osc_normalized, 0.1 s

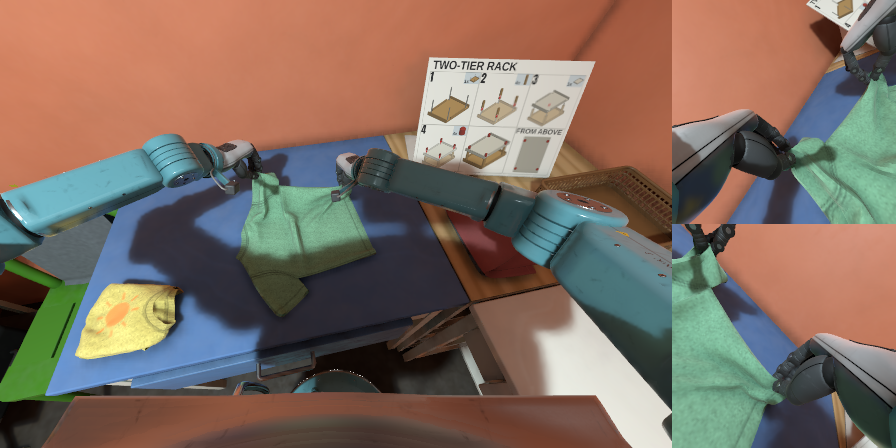R 626 -24 832, 19 6 -98, 93 31 20, 0, tips 15 44 122, 22 53 125, 5 52 124. L 612 207 882, 24 -8 -97, -92 30 -26, 0, tips 19 -47 121, 21 -58 126, 4 -48 122. Base. Head 0 55. Camera 155 0 1315, 57 0 -82, 0 -100 0

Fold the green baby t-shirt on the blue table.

[0.000, 0.000, 0.000, 0.000, 0.000, 0.000, 1.00, 0.000, 0.000, 0.000, 0.000, 0.000, 0.000, 0.000, 0.000, 0.000, -0.007, 0.022, 0.022, 0.000, 0.000, 0.000, 0.99, 0.000, 0.000, 0.000, 0.000, 0.000, 0.000, 0.000, 0.000, 0.000, 0.000, 0.000, 0.000, 0.000, 0.000]
